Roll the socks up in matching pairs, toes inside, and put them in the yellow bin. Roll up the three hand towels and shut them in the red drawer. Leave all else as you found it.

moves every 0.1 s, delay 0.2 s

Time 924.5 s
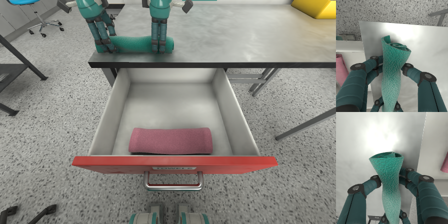C556 R493550352490599509499509400022t500479645i512517646m488518647e540469289 L454551353510599509500491600021t500521645i512482647m488482647e418458289 E500556

Rt500501500
hold
Li500501500
hold
hold
R500501499 L500501500
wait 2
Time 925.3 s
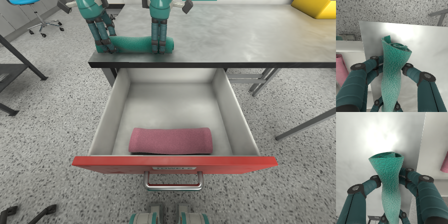C556 R493550352490599509499509400022t500478645i512517646m488518647e540469289 L454551353510599509500491600022t500521646i512483647m488482647e418458289 E500556

hold
hold
hold
R500500499
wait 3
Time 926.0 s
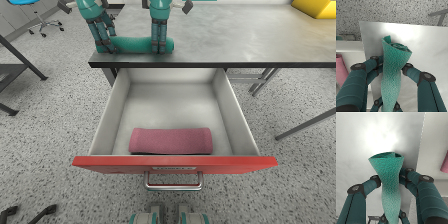C556 R493550352490599509499509400022t500478645i512517646m488518647e541469289 L454551353510599509500491600022t500521646i512483647m488482647e418458289 E500556

R500493499 L500493499
R499485498e505484503 L500485497500501500500
R500479495e509477504 L501479494
R502478490499500500500e514475504 L503478489499500500500m500501500
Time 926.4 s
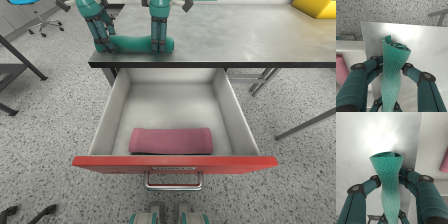C556 R493549351490599509499509400022t500478645i512517646m488518647e542467289 L454550353510599509500491600022t500521646i512483647m488482647e417457289 E500556

R508480484 L508480483i500501500
R513484479 L513484478498500500500
R518488475499500500500 L517488474m500501500
R520491474 L519491473e499482497
